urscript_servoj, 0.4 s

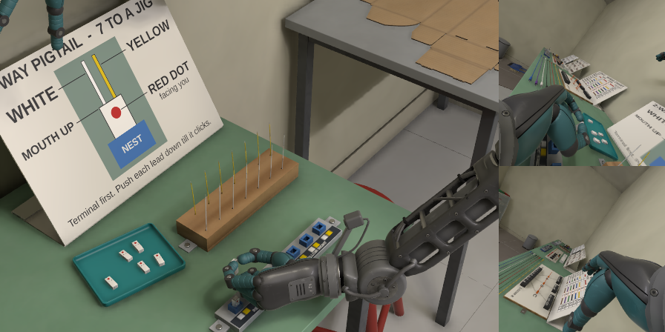R joints 9 7 -26 129 -8 -75 19, 517 -79 404, 40 8 -91, 90 16 41, 96, tips 15 -12 123, 21 106 124, 4 106 125, -13 107 122. L joints -10 38 -43 74 16 40 85, 360 164 72, 23 -94 -24, -97 -22 -11, 1, tips 17 -34 107, 19 -54 108, 7 -45 63, -11 -43 56. Torso joints 543. Base. Camera 830 818 941, -47 -61 -64, -79 62 -1
servoj([0.1489, 0.1292, -0.4531, 2.2595, -0.1413, -1.3145, 0.3271]) # right
rq_move(0) # right
set_thumb([0.015, -0.012, 0.123]) # right
set_index([0.021, 0.106, 0.124]) # right
set_middle([0.004, 0.106, 0.125]) # right
set_ring([-0.013, 0.107, 0.122]) # right
servoj([-0.1723, 0.6571, -0.7472, 1.2948, 0.2728, 0.6984, 1.4919]) # left
rq_move(254) # left
set_thumb([0.017, -0.034, 0.107]) # left
set_index([0.019, -0.054, 0.108]) # left
set_middle([0.007, -0.045, 0.063]) # left
set_ring([-0.011, -0.043, 0.056]) # left
set_torso([0.543])
set_base([0.000, 0.000, 0.0000])

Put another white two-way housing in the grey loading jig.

servoj([-0.1552, 0.6336, -0.7746, 1.1597, 0.2592, 0.8177, 1.5253]) # left
rq_move(255) # left
set_thumb([0.018, -0.041, 0.103]) # left
set_index([0.020, -0.049, 0.105]) # left
set_ring([-0.011, -0.043, 0.055]) # left
